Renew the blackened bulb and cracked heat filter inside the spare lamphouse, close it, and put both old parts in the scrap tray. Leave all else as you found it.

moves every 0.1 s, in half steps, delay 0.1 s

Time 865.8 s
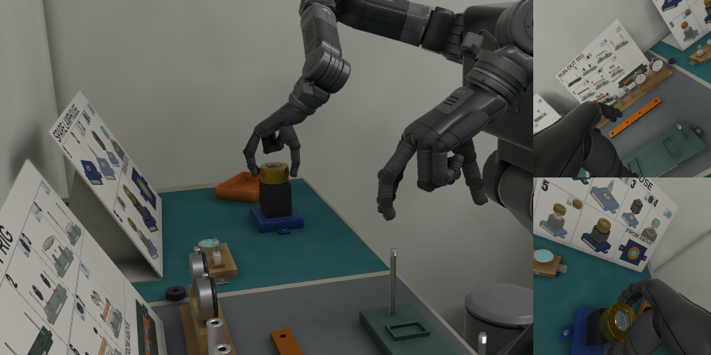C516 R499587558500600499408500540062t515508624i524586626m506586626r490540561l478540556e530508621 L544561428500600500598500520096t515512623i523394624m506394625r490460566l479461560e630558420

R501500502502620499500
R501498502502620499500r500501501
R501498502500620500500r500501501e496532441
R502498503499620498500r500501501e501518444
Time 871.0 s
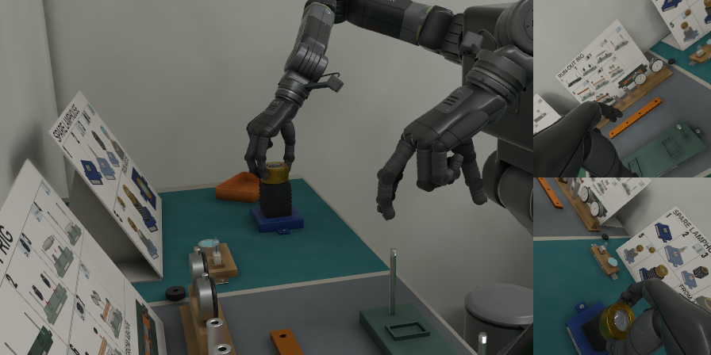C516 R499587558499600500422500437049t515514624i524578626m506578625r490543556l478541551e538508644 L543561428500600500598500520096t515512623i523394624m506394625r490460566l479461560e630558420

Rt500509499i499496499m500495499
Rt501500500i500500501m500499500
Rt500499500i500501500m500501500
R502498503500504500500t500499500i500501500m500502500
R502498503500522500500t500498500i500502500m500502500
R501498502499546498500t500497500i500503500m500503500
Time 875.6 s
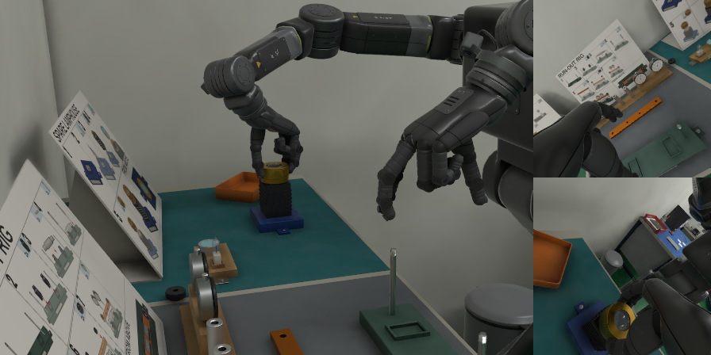C516 R499587558500600499575500566049t515515625i524579626m506579625r491541558l479541552e526524599 L544561428500600500598500520096t515512623i523394624m506394625r490460566l479461560e630558420

R500498503501378502500
R500498503501380502500
R501498502501380502500r500501499l500500499
R501498502500380500500
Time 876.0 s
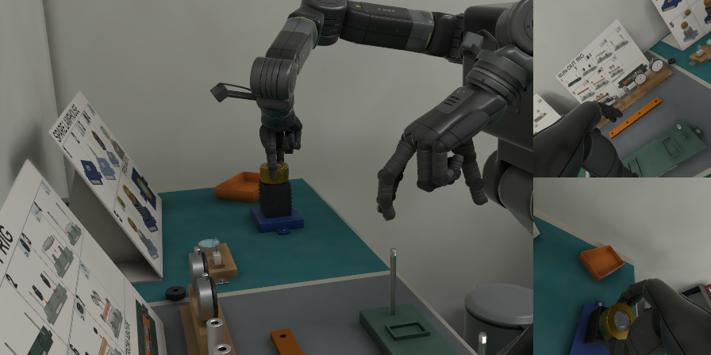C516 R499587558500600500502500600049t514514624i524578626m506578625r490541557l478542552e527517600 L544561428500600500598500520096t515512623i523394624m506394625r490460566l479461560e630558420

R501498502500380500500
R501498502500380500500e511462566
R501498502500382500500
R501496502500380500500
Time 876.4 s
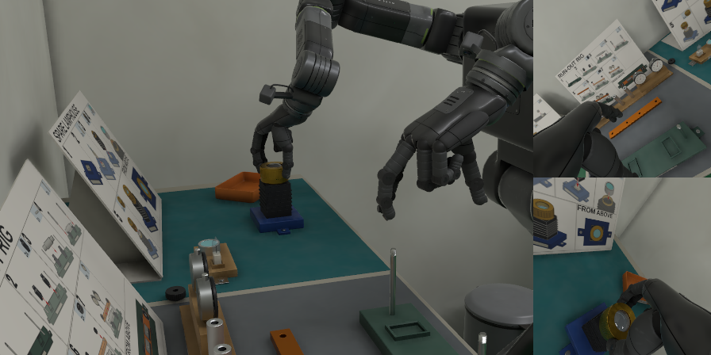C516 R499587558500600500428500569049t514514624i524578626m506578625r490542556l478541551e529510610 L544561428500600500598500519096t515512623i523394624m506394625r490460566l479461560e630558420

R501496502500382500500
R501496502500382500500
R502496503500382500500e530502599
R502496503498386501500
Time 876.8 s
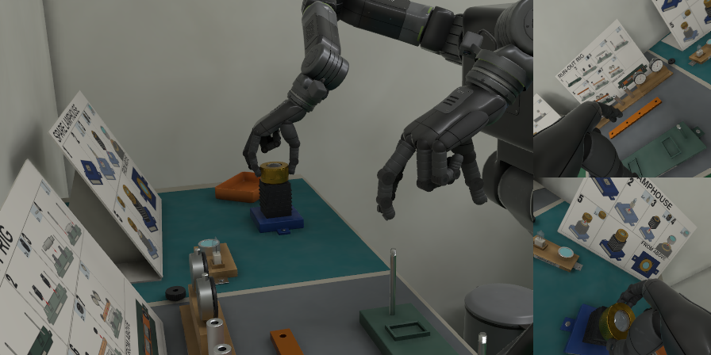C516 R499587558500600500400500495049t514514624i524578626m506578625r490542556l478541551e533507629 L543561428500600500598500520096t515512623i523394624m506394625r490460566l479461560e630558420

R501496502498406501500
R500494503498430501500
R500480503500462500500
R500466503500486500500e513478511
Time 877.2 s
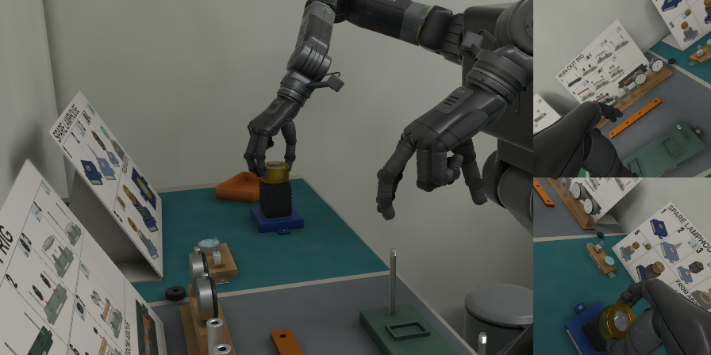C516 R499586558499600500420500440049t514514624i524578626m506578625r490542556l478541551e538508643 L543561428500600500598500520096t515512623i523394624m506394625r490460566l479461560e630558420

R501460502t503518497r500501499e512474506
R501466502e510478503
R501476502
hold
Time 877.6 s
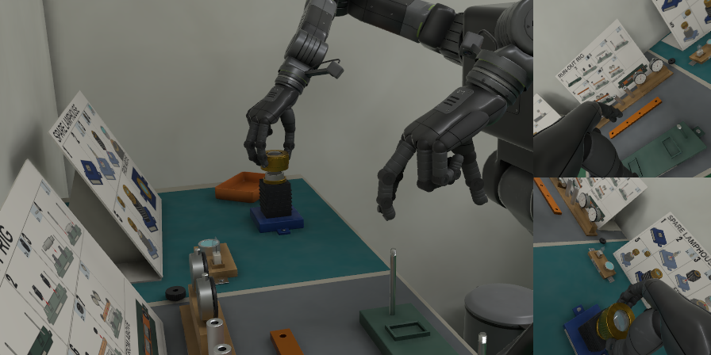C516 R499580558499600500422500437049t515514624i524578626m506578625r490543556l478542551e540504644 L544561428500600500598500520096t515512623i523394624m506394625r490460566l479461560e630558420

hold
hold
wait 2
R482498496t500518497m500492498
R459498488
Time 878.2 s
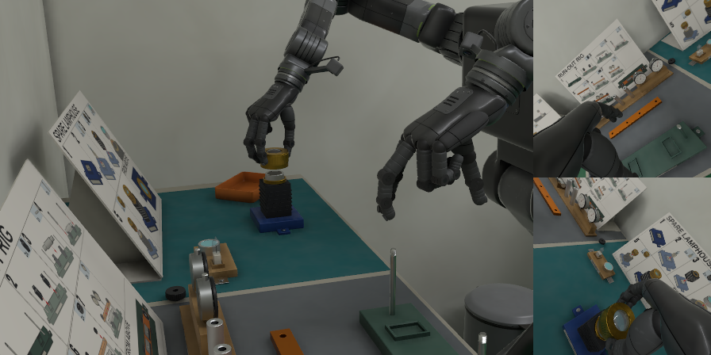C516 R499579558499600500422500438049t515514624i524578626m506578625r490543556l478541551e540504644 L544561428500600500598500520096t515512623i523394624m506394625r490460566l479461560e630558420

R432500478499498498500
R417502474497496500500
R422508475
R439514480
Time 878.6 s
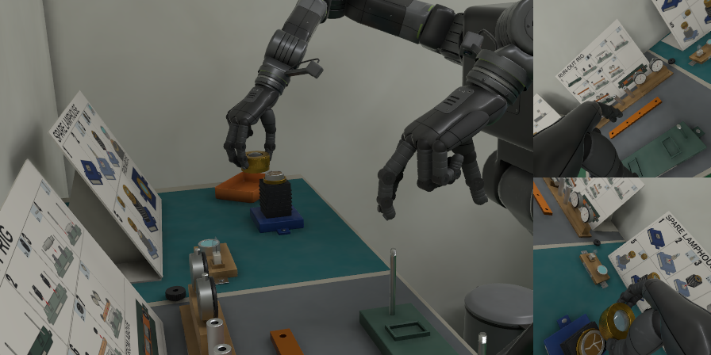C516 R487580554500600500423500437049t514514624i524578626m506578625r490543556l478541551e536506638 L544561428500600500598500520096t515512623i523394624m506394625r490460566l479461560e630558420

R452532485500498500500e479524461
R460552490
R460574490500498503500
R463586490500498503500
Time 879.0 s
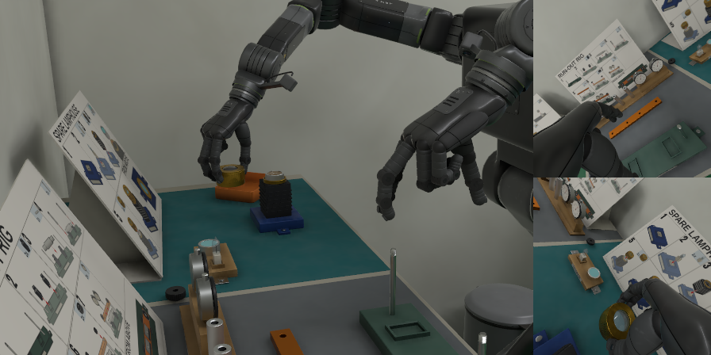C516 R476587550501600500424501435049t514514624i524578626m506578625r490543556l478542551e532511630 L543561428500600500598500520096t515512623i523394624m506394625r490460566l479461560e630558420

R470580492
R481566494498498501500
R492546499
R498534501
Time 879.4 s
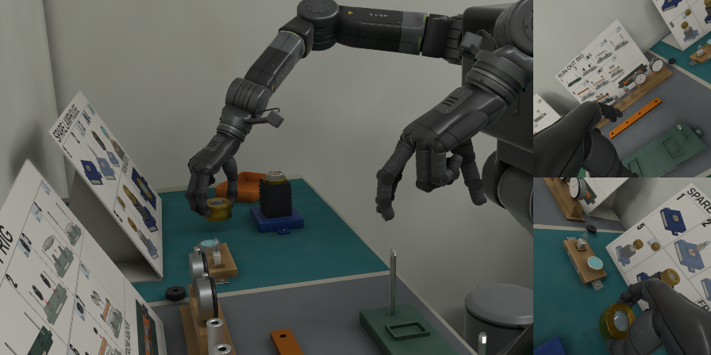C516 R470603548500600500425500434049t514514624i524578626m506578625r490543556l478542551e528522624 L543561428500600500598500520096t515512623i523394624m506394625r490460566l479461560e630558420

R502524503
R502520503500500500500t501514498i499493499m500494499
R501510502t500505500i500498500m500498500
Rt500499500i500501500m500501500
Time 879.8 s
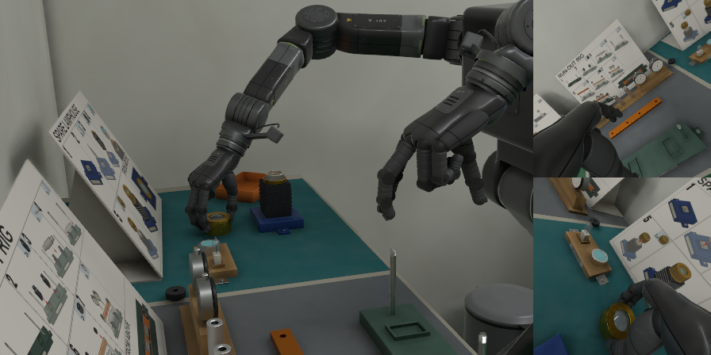C516 R469610548500600500425500434049t514514624i524578626m506578625r490543556l478541551e527526623 L544561428500600500598500520096t515512623i523394624m506394625r490460566l479461560e630558420

Rt500499500i500502500m500502500
Rt500499500i500502500m500502500
Rt500498500i500503500m500502500
Rt500495500i500506500m500505500r500499501l500499501
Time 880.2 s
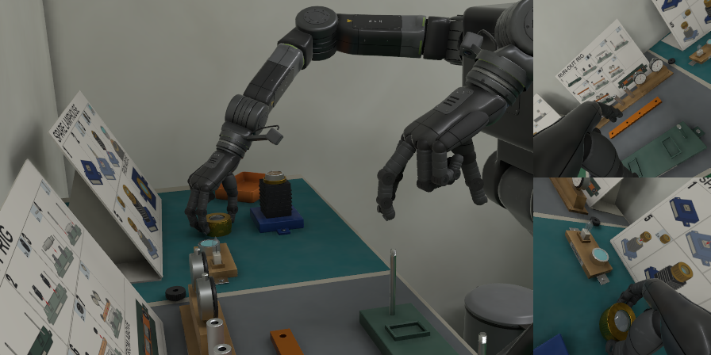C516 R469610548500600500425500434053t514512624i524580626m506580625r490543556l478541551e527527623 L543561428500600500598500520096t515512623i523394624m506394625r490460566l479461560e630558420

Rr500499502
Rt501498500r500499505l500499504
Rr500499504l501499504
R501496502r500499506l501499506
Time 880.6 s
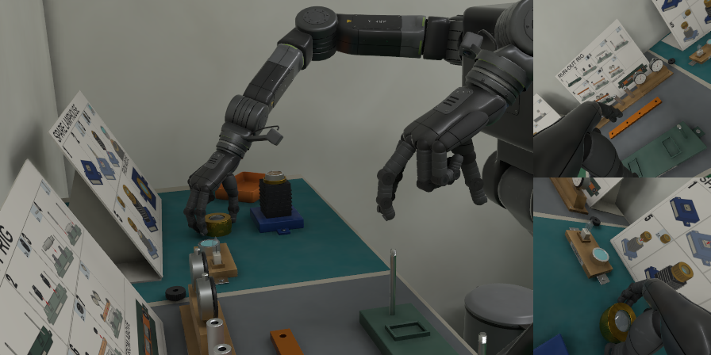C516 R469610548500600500425500434063t514507624i524585626m506585625r490542558l478540552e527527623 L543561428500600500598500520096t515512623i523394624m506394625r490460566l479461560e630558420

Rr500499505
Rr500499505l500499504
Rr500500502l500500502
Rr500500501
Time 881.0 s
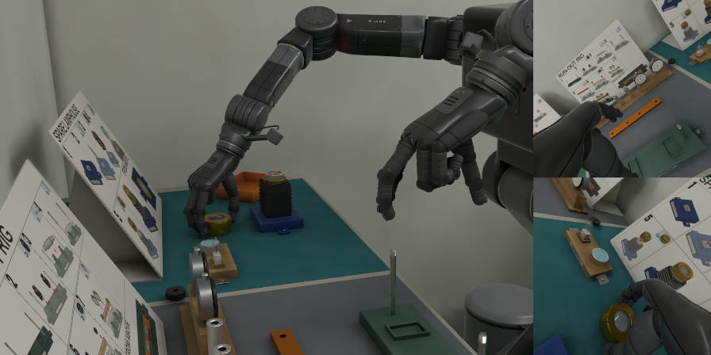C516 R469610548500600500425500434062t515508624i524586626m506585625r490540565l479539558e527527623 L543561428500600500598500520096t515512623i523394624m506394625r490460566l479461560e630558420

hold
R501486502
R502466503
R509440506500504500500t500505500i500496500m500495500e507454510
R521422509500514500500e513434515
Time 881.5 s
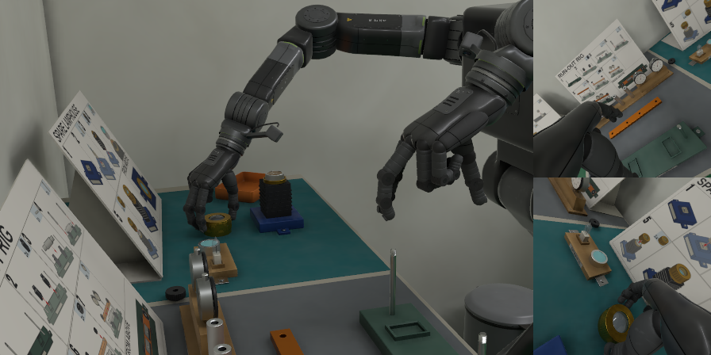C516 R469607548500600499425500434062t515508624i524586626m506585625r490540566l479539559e527525623 L543561428500600500598500520096t515512623i523394624m506394625r490460566l479461560e630558420

R531412512500526500500t500505500i500496500m500495500e518428521
R539416516500532500500t500501500i500499500m500499500e521432522
R542426517500532500500t500506500i499497500m500497500r500500499l500500499e520444520
R542444517502526499500t500501500i500498500m500499500r500500501l501500500e520454520
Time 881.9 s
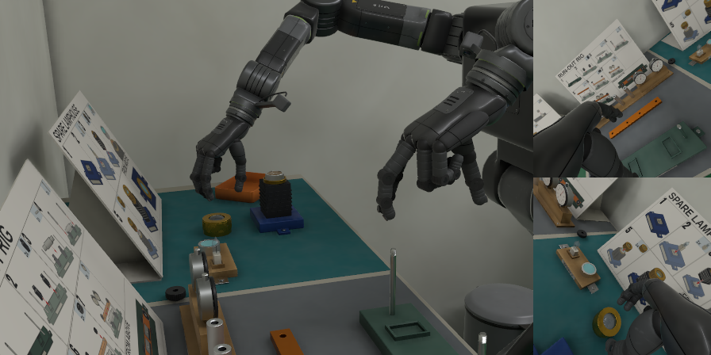C516 R475592550500600499416499446053t515513624i524581626m506580625r490540566l479539559e530512627 L544561428500600500598500520096t515512623i523394624m506394625r490460566l479461560e630558420

R546460519502522499500t500504500i500498500m500497500r499500500e517462517
R555478521502522499500t500499500m500501500r500500501l500500501
R568488525500526500500m500501500
R577496528499528498500
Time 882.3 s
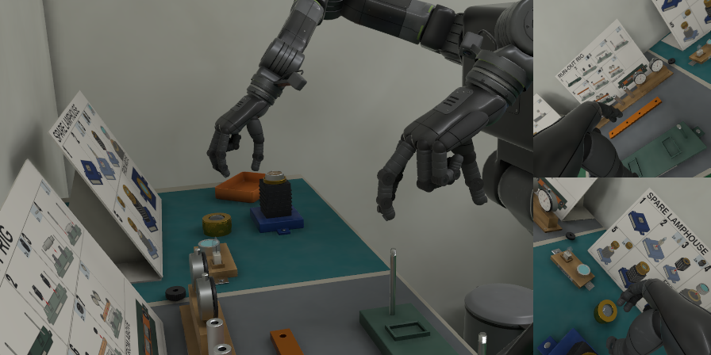C516 R484583553500600500408500461048t515516624i524579626m506578625r490540566l479539560e534504631 L543561428500600500598500520096t515512623i523394624m506394625r490460566l479461560e630558420

R572498527499526498500
R555496521500522500500
R534498512502514499500
R516500505
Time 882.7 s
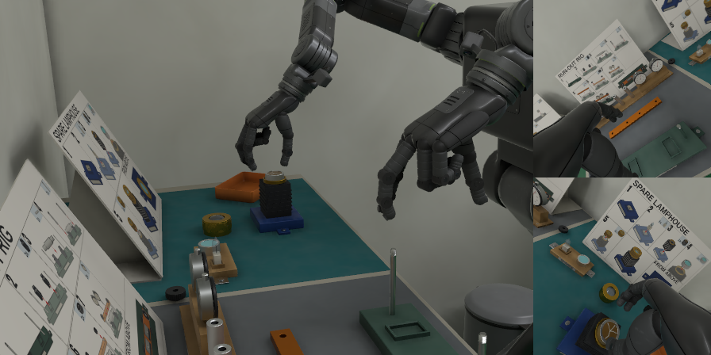C516 R497583557499600499403499478049t515515624i524579626m506579625r490540566l478539560e536502635 L544561428500600500598500520096t515512623i523394624m506394625r490460566l479461560e630558420

hold
hold
hold
hold
hold
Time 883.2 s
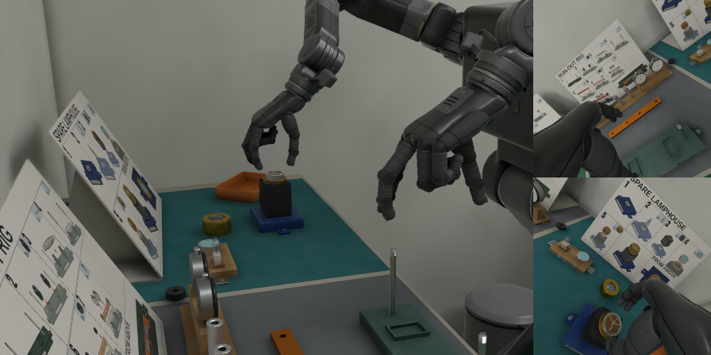C516 R499583558500600500402500480049t515515624i524579626m506579625r490540566l478539560e536501634 L544561428500600500598500520096t515512623i523394624m506394625r490460566l479461560e630558420

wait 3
R501512502
R501524502t500503500i500497500m500497500
R501528502t500505500i500495500m500495500
R500522503i500494500m500495500
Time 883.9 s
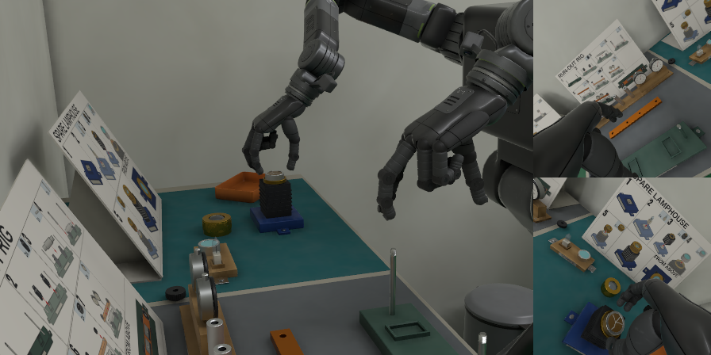C516 R499586558500600500402500480047t515516625i524578626m506578625r490540566l478539560e536503634 L544561428500600500598500520096t515512623i523394624m506394625r490460566l479461560e630558420

Rt500505500i500494500m500495500
R501504502t500504500i500494500m500495500
Rt500504500i500494500m500495500
Rt500504500i500494500m500495500
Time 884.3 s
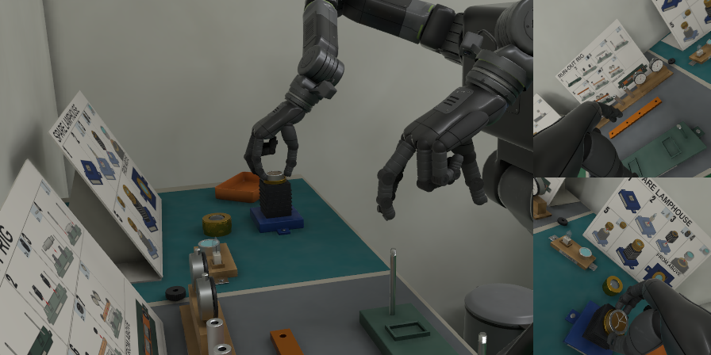C516 R499588558500600500402500480035t515521625i524570626m506571626r490540566l478539560e535505634 L544561428500600500598500520096t515512623i523394624m506394625r490460566l479461560e630558420

Rt500502499i500498499m500498499
Rt500506499i499497499m500497499r500500498l500500499
Rt501511498i499495499m500495498r500500497l501500497
Rt501508498i499496499m500496498
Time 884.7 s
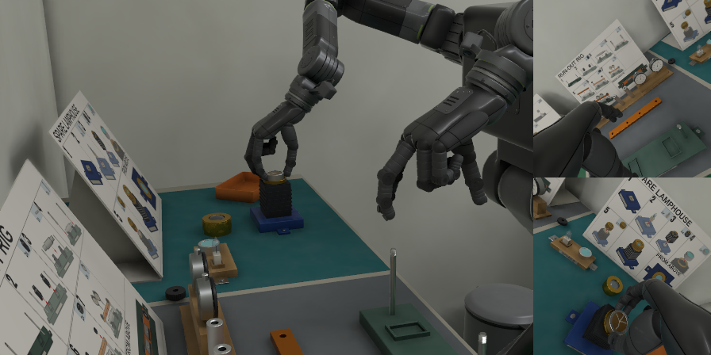C516 R499588558500600500402500480033t515522624i524569626m506571626r490540565l478539559e535505633 L543561428500600500598500520096t515512623i523394624m506394625r490460566l479461560e630558420

Rt501507499r500500497l501501497
R501488504r500500497l501500497
R501468504m500495499e511478505
R496456515500502500500m500496499r500500497l500500498e517472513
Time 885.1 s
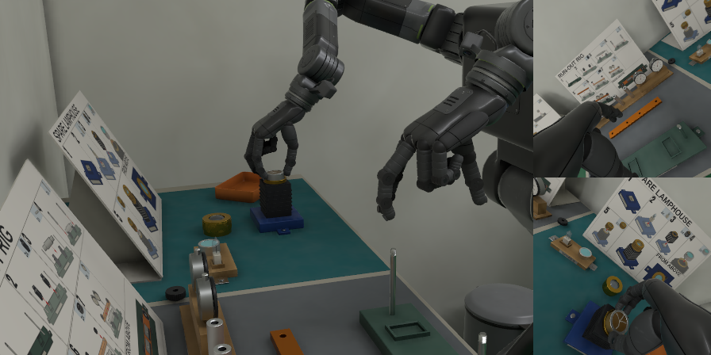C516 R499587558500600500402500480032t515523624i524569625m506570625r491540561l479540555e535504634 L543561428500600500598500520096t515512623i523394624m506394625r490460566l479461560e630558420

R491462529500504500500
R482480553500508500500r499501497l500500498e517508547
R472498577500512500500e518530566
R464512596500514500500l500501498e523542575
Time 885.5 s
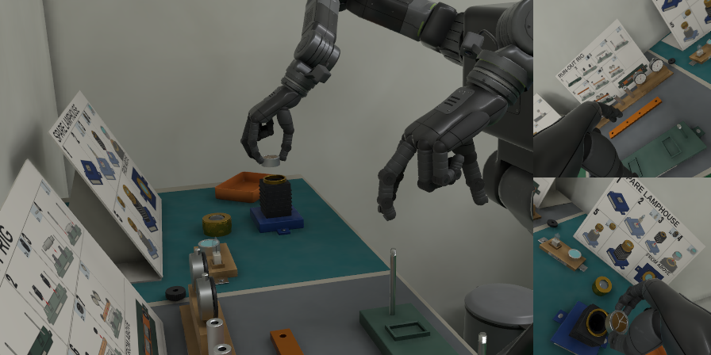C516 R497581565500600500401500484032t515522624i524569625m506570625r490540558l479540553e538501639 L544561428500600500598500520096t515512623i523394624m506394625r490460566l479461560e630558420

R462524604500516500500e526554580
R462536604500516500500r500501499
R464550600500516500500e526560563
R465556595501516502500e525560554
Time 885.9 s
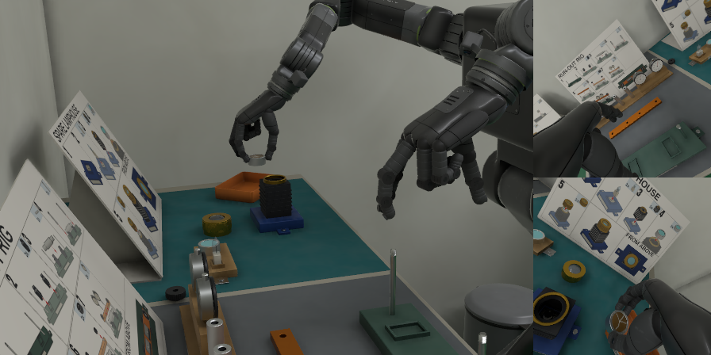C516 R489587585500600500400500494032t515522624i524569625m506570625r490541557l479541552e543511654 L544561428500600500598500519096t515512623i523394624m506394625r490460566l479461560e630558420

R469560590501516502500r500502499l500501500e522548541
R473550574500512500500e517530527
R482540553500508500500
R488520531
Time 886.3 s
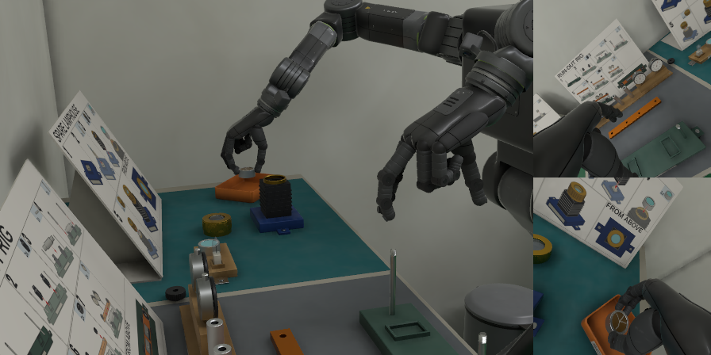C516 R483598601501600500400501504032t515522624i524569625m506570625r490543556l478542552e548521662 L544561428500600500598500519096t515512623i523394624m506394625r490460566l479461560e630558420

R496512515500504500500
R501502504500502500500
hold
hold
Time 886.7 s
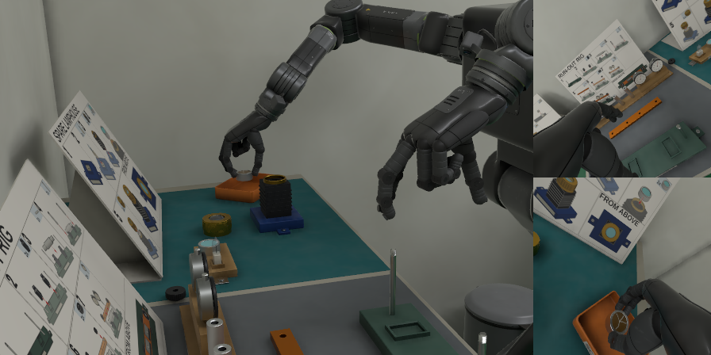C516 R482600604500600500400500505032t515522624i524569625m506570625r490543556l478542552e549522663 L544561428500600500598500520096t515512623i523394624m506394625r490460566l479461560e630558420

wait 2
R500508500
R500520497
R500532500
R500536500
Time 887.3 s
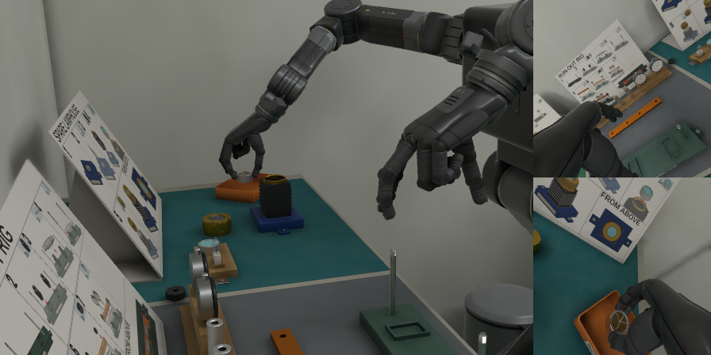C516 R482602603500600500400500505032t515522624i524569625m506570625r490543556l478542552e548523663 L544561428500600500598500520096t515512623i523394624m506394625r490460566l479461560e630558420

R501532502
R501524502t500506499i500497500m500498500
R501512502t500502500i500499500m500499500
R500504500t500499500i500501500m500501500
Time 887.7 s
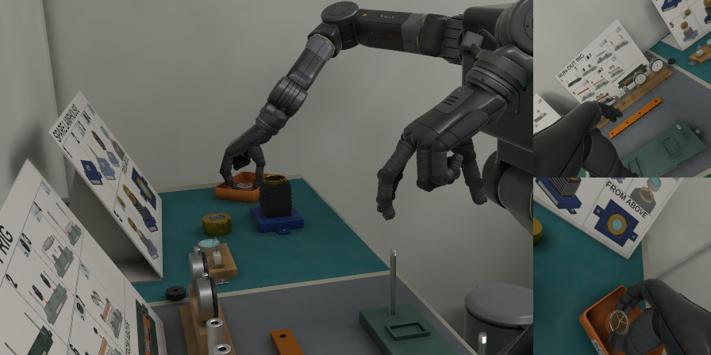C516 R482609603500600500400500505032t515522624i524569625m506570625r490543556l478542552e547526662 L544561428500600500598500520096t515512623i523394624m506394625r490460566l479461560e630558420

Rt500499500i500501500m500501500
Rt500498500i500502500m500502500
Rt500498500i500503500m500503500
Rt500498500
Ri500503500r500499502l500499502
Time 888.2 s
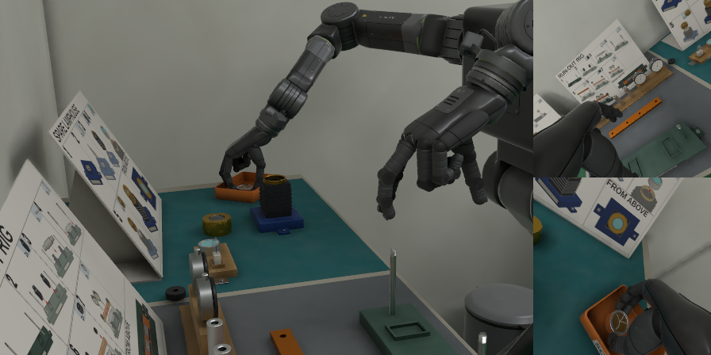C516 R482609603500600500400500505037t515520625i524571626m506572625r490543556l478542552e546526662 L544561428500600500598500520096t515512623i523394624m506394625r490460566l479461560e630558420

R503488500r500498506l500498503
R502468499r500499504l501497504
R506450488498496501500t500496500i500505500m500505500r500497504l501498503
R512442472500494500500t500490500i500510500m500510500r500498504l501499503
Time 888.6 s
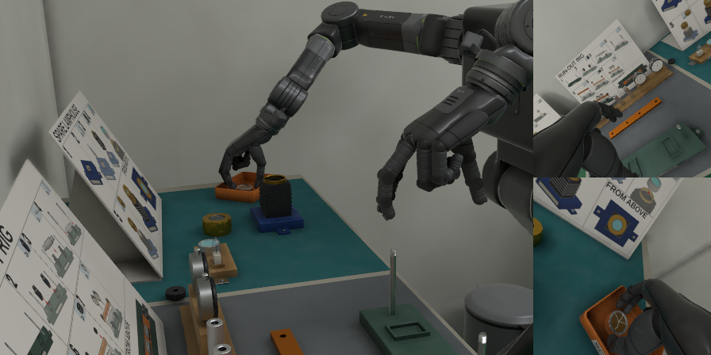C516 R483607603500600500400500505040t515519625i524574626m506574625r490541561l478540555e547525662 L544561428500600500598500520096t515512623i523394624m506394625r490460566l479461560e630558420

R521440450500490500500t500487500i500513500m500514500
R525440432500488500500m500510500l500500502e485468476
R530442419500484500500r500501501e478460464
R533444414500484500500r500501501l500500501e476464461
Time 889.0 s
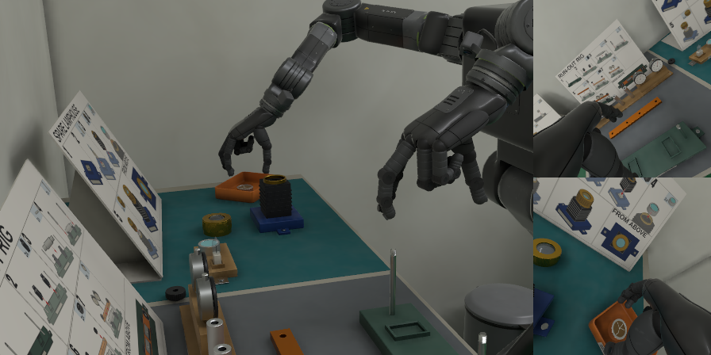C516 R486596594500600500400500499065t515507625i524587626m506587625r490539565l479538558e546520660 L544561428500600500598500520096t515512623i523394624m506394625r490460566l479461560e630558420

R537452408500484500500r500501501l500501501e472470451
R538464403500484500500e468474442
R536480404500484500500
R536490407500484500500
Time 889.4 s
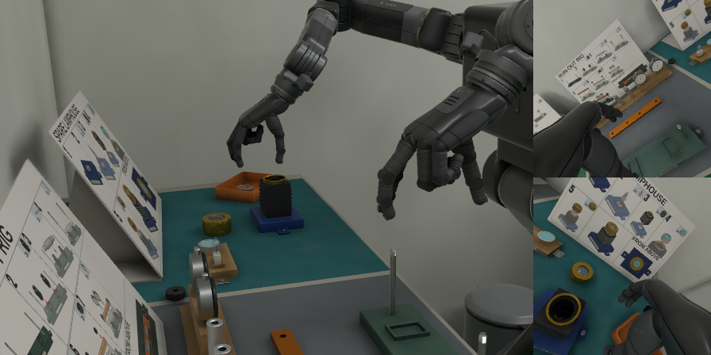C516 R492586576500600500401500488068t515505625i524588626m506588625r490540566l478539559e541514651 L544561428500600500598500520096t515512623i523394624m506394625r490460566l479461560e630558420

R531498423499488498500
R523500443499490498500
R512500469
R506498488
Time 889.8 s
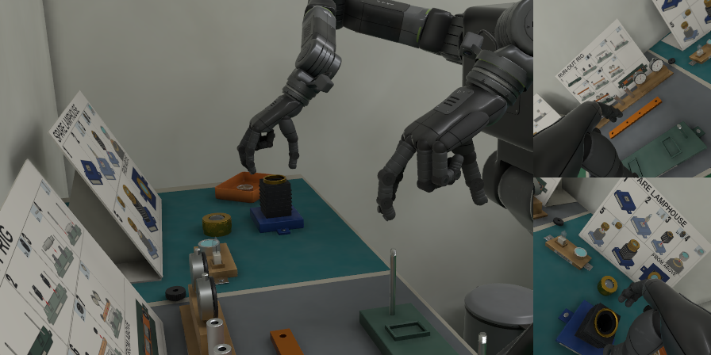C516 R498585560500600500402500480068t515505625i524588626m506588625r490540566l478539559e535512640 L544561428500600500598500520096t515512623i523394624m506394625r490460566l479461560e630558420

hold
hold
R502512503
R502526503
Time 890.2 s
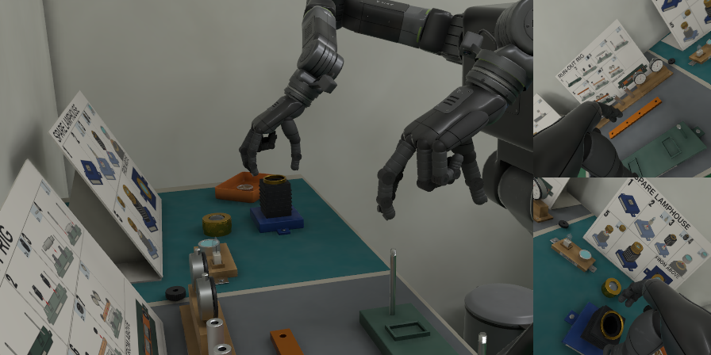C516 R499585558500600500402500479068t515505625i524588626m506588625r490540566l478539559e534512638 L544561428500600500598500520096t515512623i523394624m506394625r490460566l479461560e630558420

R502538503
R500538503t500502500i500498500m500497500
R501532502t500504500i500496500m500495500
R502524503t500504500m500495500
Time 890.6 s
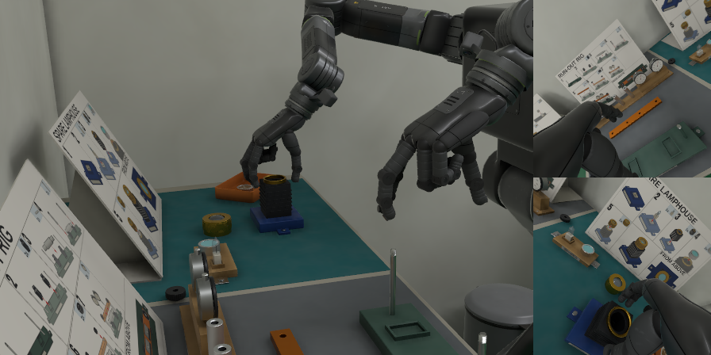C516 R499593558500600500402500479066t515506625i524587626m506587625r490540566l478539559e533516638 L544561428500600500598500520096t515512623i523394624m506394625r490460566l479461560e630558420

R502514503t500504500i500496500m500495500
Rt500504500i500496500m500495500
Rt500504500i500496500m500495500
Rt500504500i500495500m501500500
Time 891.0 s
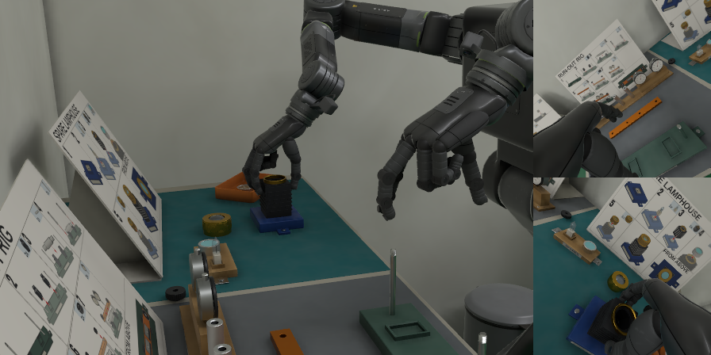C516 R499595558500600500402500479056t515511625i524582626m506581625r490540566l478539559e532518637 L544561428500600500598500520096t515512623i523394624m506394625r490460566l479461560e630558420

Rt500504500i500499500m500501500
R501498502t500499500
Rt500504499i500497499m500496499
Rt500510499i499494499m500493499r500500497l501500498
Rt501515498i499492499m500492498
R501490502r500500497l501500497
R501478502t501515498i500492499m500492498r500500497
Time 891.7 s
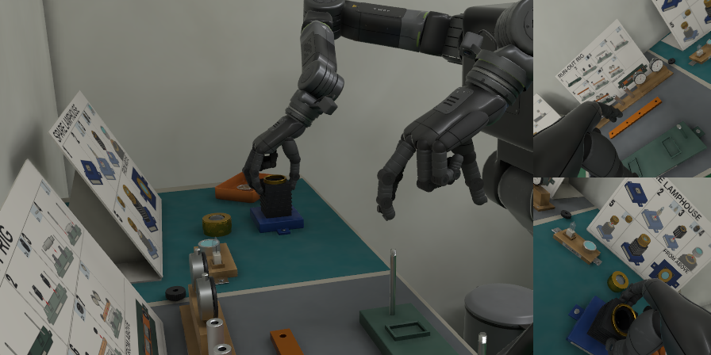C516 R499595558500600500402500479051t515514624i524580625m506580625r490541564l479539558e532518637 L543561428500600500598500520096t515512623i523394624m506394625r490460566l479461560e630558420

R501460502m500492499l500500498e507474502
R502448503r500500497l500500498e510466507
R502440503r500500497l500501498e512464506
R502442503
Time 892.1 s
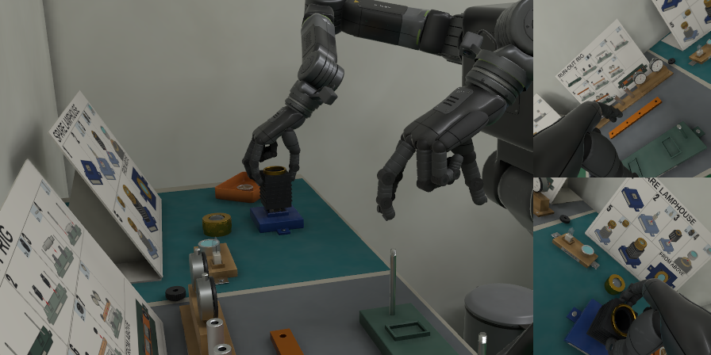C516 R499589558500600500402500479050t515514624i524579625m507579625r490540561l479539555e534514638 L543561428500600500598500520096t515512623i523394624m506394625r490460566l479461560e630558420

R500450503r500501497l500501498
R500462503
R500476503
R501488502r499501499l500501499
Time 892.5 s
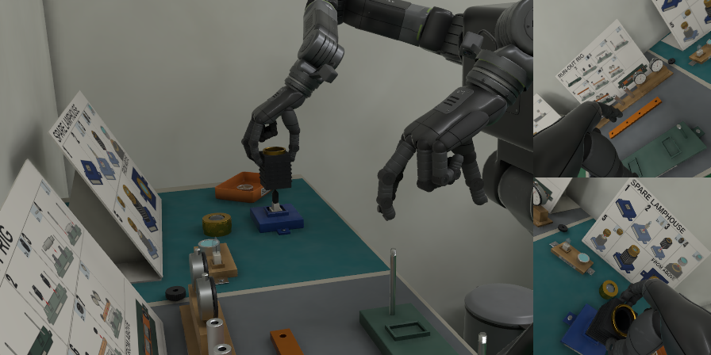C516 R499580558500600500402500479050t515514624i524579625m507579625r490541557l479541552e536509639 L544561428500600500598500520096t515512623i523394624m506394625r490460566l479461560e630558420

hold
hold
R484498509r500501499l500500499
R464498519
